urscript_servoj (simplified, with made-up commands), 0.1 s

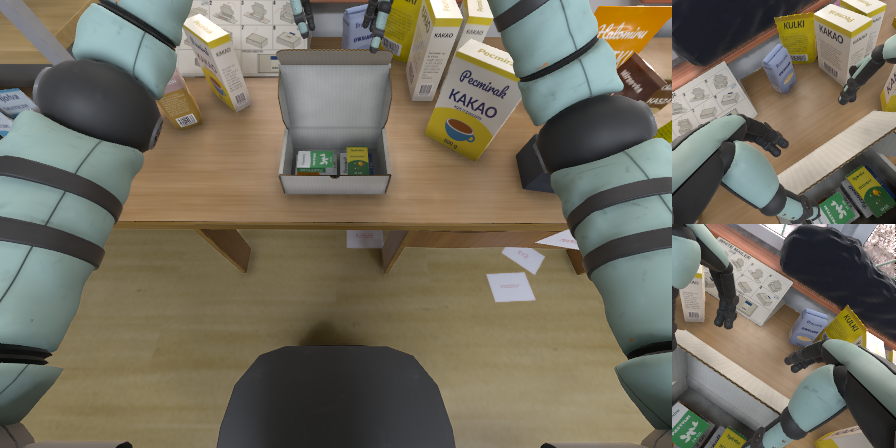R joints 91 31 -26 74 93 -119 91, 655 -56 1037, -13 31 -94, 99 0 -14, 81, tips 12 -12 103, 18 90 104, 4 91 105. L joints 98 24 -21 53 96 -126 88, 667 50 1042, -31 -31 -90, -95 0 32, 62, tips 13 -2 105, 18 -77 106, 3 -76 105. Torso joints 157. Base. Head 0 48. Camera 195 0 1249, 47 0 -88, 0 -100 0
right: servoj([1.5840, 0.5360, -0.4614, 1.2921, 1.6229, -2.0713, 1.5917])
right: rq_move(0)
right: set_thumb([0.012, -0.012, 0.103])
right: set_index([0.018, 0.090, 0.104])
right: set_middle([0.004, 0.091, 0.105])
left: servoj([1.7188, 0.4126, -0.3733, 0.9222, 1.6775, -2.2063, 1.5298])
left: rq_move(58)
left: set_thumb([0.013, -0.002, 0.105])
left: set_index([0.018, -0.077, 0.106])
left: set_middle([0.003, -0.076, 0.105])
set_torso([0.157])
set_base([0.000, 0.000, 0.0000])
set_head([0.0023, 0.8391])

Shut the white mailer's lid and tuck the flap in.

right: servoj([1.5838, 0.5365, -0.4611, 1.2935, 1.6240, -2.0719, 1.5927])
right: set_middle([0.003, 0.091, 0.105])
left: servoj([1.7249, 0.4022, -0.3707, 0.8807, 1.6389, -2.1684, 1.4877])
left: set_index([0.018, -0.076, 0.106])
